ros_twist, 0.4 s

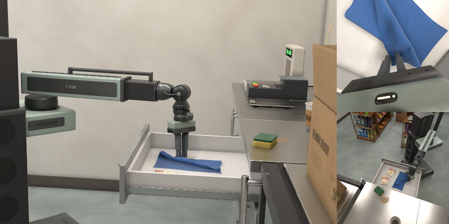R 411 -529 14, -1 -7 -100, -100 7 0, 19. Camera -856 -1952 593, 63 75 -21, 77 -64 3

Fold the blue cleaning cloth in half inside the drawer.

twist: {linear: {x: -0.001, y: -0.001, z: 0.000}, angular: {x: -0.02, y: 0.01, z: 0.00}}
gripper: {position: 0.012}
